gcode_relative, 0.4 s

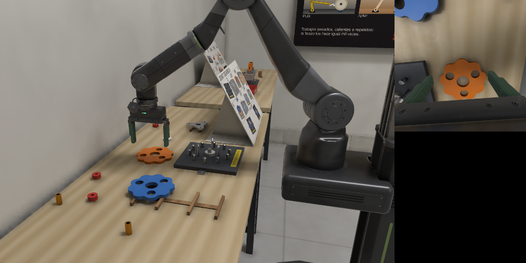R 615 84 78, 0 -1 -100, 100 0 0, 109. Base. Camera 184 1013 494, 26 -90 -35, -96 -27 0

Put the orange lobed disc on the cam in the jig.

G91 G1 X3.7 Y1.7 Z-41.0
